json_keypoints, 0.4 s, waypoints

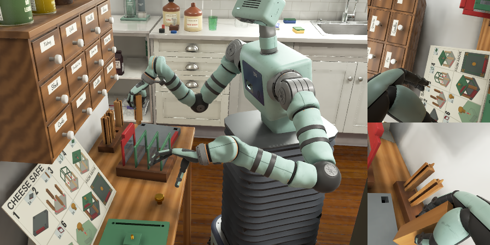R 543 -259 892, 2 -1 -100, 99 12 2, 21, tips 10 23 104, 24 55 105, 5 58 106. L 543 351 939, 69 15 -71, -64 58 -50, 81, tips 13 10 103, 18 -89 104, 3 -90 105. Base. Camera 712 1263 1583, -22 -86 -45, -97 24 0
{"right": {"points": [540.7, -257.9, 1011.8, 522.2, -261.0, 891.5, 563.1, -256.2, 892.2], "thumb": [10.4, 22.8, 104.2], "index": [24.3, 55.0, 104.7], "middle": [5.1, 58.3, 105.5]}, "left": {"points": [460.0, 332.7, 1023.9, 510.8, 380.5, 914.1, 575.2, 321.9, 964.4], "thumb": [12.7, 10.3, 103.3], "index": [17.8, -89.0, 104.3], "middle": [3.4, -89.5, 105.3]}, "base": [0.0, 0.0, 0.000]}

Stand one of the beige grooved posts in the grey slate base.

{"right": {"points": [469.1, -247.8, 1002.5, 460.1, -252.7, 882.4, 478.6, -241.8, 882.5], "thumb": [22.4, 62.8, 82.2], "index": [16.9, 32.5, 94.8], "middle": [4.0, 42.2, 99.0]}, "left": {"points": [460.0, 332.4, 1023.8, 510.7, 380.4, 914.0, 575.2, 321.8, 964.3], "thumb": [12.7, 10.2, 103.3], "middle": [3.4, -89.4, 105.3]}, "base": [0.0, -0.1, 0.000]}
